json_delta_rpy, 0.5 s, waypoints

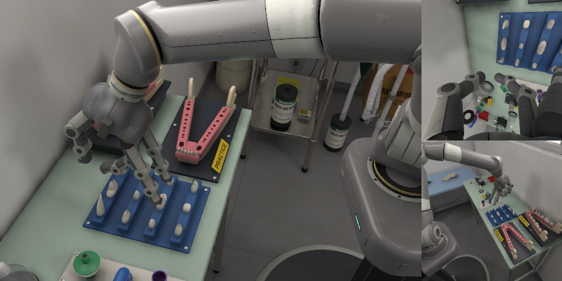R 655 22 171, 37 1 -93, -90 26 -36, 19, tips 0 -26 175, 30 124 157, 0 16 177, -30 124 157. Base. Camera 480 554 746, -4 -72 -70, -100 1 5

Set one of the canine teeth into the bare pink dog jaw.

{"arm": {"position": {"x": 12.9, "y": 5.4, "z": -19.3}, "rotation": {"roll": 0.0, "pitch": -0.3, "yaw": 0.0}, "grip": 0.07, "thumb": {"thumb_x": 0.0, "thumb_y": 5.5, "thumb_z": -0.2}, "index": {"index_x": 0.0, "index_y": 0.1, "index_z": -0.1}, "middle": {"middle_x": 0.0, "middle_y": -0.7, "middle_z": -0.3}, "ring": {"ring_x": 0.0, "ring_y": 0.1, "ring_z": -0.1}}, "base": {"forward": 0.2, "left": 0.0, "turn_left": 0.0}}
